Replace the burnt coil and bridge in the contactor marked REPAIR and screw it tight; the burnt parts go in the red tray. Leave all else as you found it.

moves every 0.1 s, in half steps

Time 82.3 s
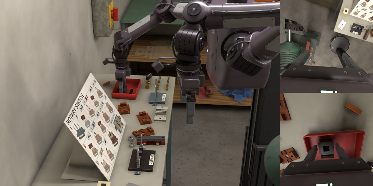C528 R474761748500600500516500599062e533647730 L534659516500600500494500600110e610584510

R508440477500496500500
R518434454500488500500
R525436428500480500500
R528440408499476498500
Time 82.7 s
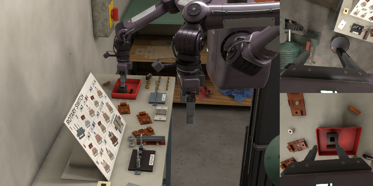C528 R477748739499600500507500600062e541638736 L534659516500600500494500600110e610584510

R524446396499472498500
R521452391500470500500
R518458389500470500500
R514462390499470498500
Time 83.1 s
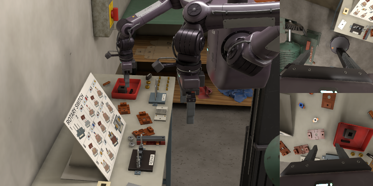C528 R481737716499600500485500599062e544635738 L534659516500600500494500600110e610583510

R510462388499470498500e466484479
R506464388500470500500e456478473
R501466386500468500500
R498468386499468498500
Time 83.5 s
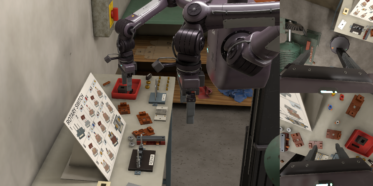C528 R482730691499600500462499593062e536631733 L534659516500600500494500600110e610583510

R496470386499468498500
R492472387500468500500
R487474387500468500500
R485474388500470500500e436482423
